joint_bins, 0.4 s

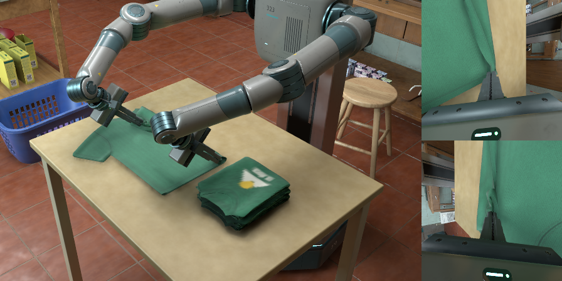R joints 90 20 -114 47 -50 111 -58, 619 -231 32, -69 9 -72, 71 -9 -70, 2. L joints 90 6 -114 47 -51 110 -57, 597 92 26, -69 9 -72, -71 9 70, 2. Torso joints 590. Base. Camera 1535 886 936, -62 -54 -57, -66 75 1

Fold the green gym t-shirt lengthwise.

141 142 130 165 128 115 148 0 128 128 128 128 128 128 128 0 128 128 128 128
